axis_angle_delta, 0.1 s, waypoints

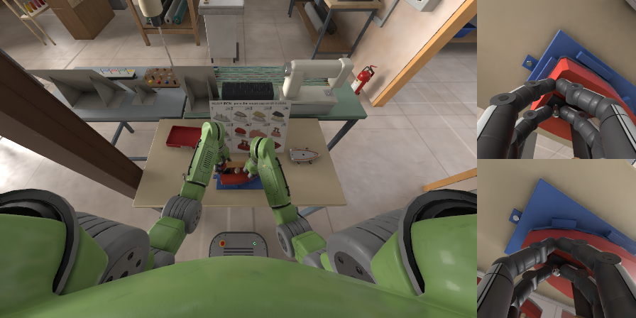R 441 -71 90, 9 6 -99, -55 83 0, 0, tips 18 -6 147, 18 7 148, -18 11 148, -18 -13 147. L 467 82 90, -10 -6 -99, 55 -83 0, 0, tips 18 6 147, 18 -8 147, -18 -12 147, -18 12 147. Base. Head 0 60. Camera 99 0 820, 50 0 -87, 0 -100 0

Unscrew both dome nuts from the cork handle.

right position: 0.1 0.0 0.0; rotation: -0.09 0.03 1.00 1.0; gripper: 0.0; thumb: 0.0 0.3 -0.1; index: 0.0 -0.5 -0.2; middle: 0.0 -0.7 -0.2; ring: 0.0 0.4 -0.1
left position: -0.1 -0.1 0.0; rotation: 0.14 -0.14 0.98 0.3; thumb: 0.0 -0.6 -0.3; index: 0.0 0.9 -0.5; middle: 0.0 1.2 -0.5; ring: 0.0 -1.2 -0.5
base: 0.0 0.0 0.0
head: 0.0 -0.1
